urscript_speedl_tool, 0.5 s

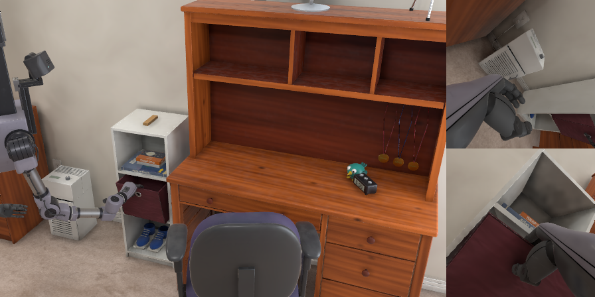R -502 1396 2279, 28 67 69, 24 -75 62, 5, tips 15 32 123, 21 57 124, 5 47 125, -11 50 121, -35 81 110. L -1138 1503 2282, 100 1 -9, -7 -51 -86, 37, tips 15 -21 125, 23 -73 126, 5 -73 126, -13 -73 121, -34 -73 109. Base. Camera 1930, 0 44 90, 100 1 0

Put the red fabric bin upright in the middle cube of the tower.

speedl(in_tool([0.000, 0.004, -0.002, 0.05, -0.01, -0.01]), a=5) # right
rq_move(235) # right
set_thumb([-0.011, -0.071, 0.033]) # right
set_index([0.000, 0.016, 0.003]) # right
set_middle([0.000, 0.023, 0.014]) # right
set_ring([0.000, 0.007, 0.002]) # right
set_little([0.000, 0.003, 0.000]) # right
speedl(in_tool([0.000, 0.000, 0.000, 0.00, 0.00, 0.00]), a=5) # left
rq_move(158) # left
set_thumb([0.000, 0.000, 0.000]) # left
set_index([0.000, 0.000, 0.000]) # left
set_middle([0.000, 0.000, 0.000]) # left
set_ring([0.000, 0.000, 0.000]) # left
set_little([0.000, 0.000, 0.000]) # left
set_base([0.000, 0.000, 0.000])
